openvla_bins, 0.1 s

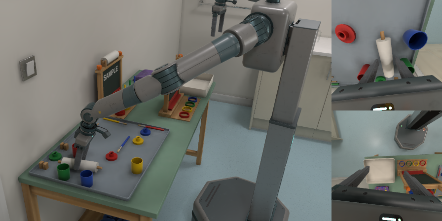R 322 -495 2059, -6 89 46, -46 39 -80, 128. L -374 224 1419, -31 82 47, -16 45 -88, 62. Base. Camera 1671, 6 -89 -46

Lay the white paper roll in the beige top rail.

128 128 128 128 128 128 255 128 129 128 128 128 128 123 128 128 128
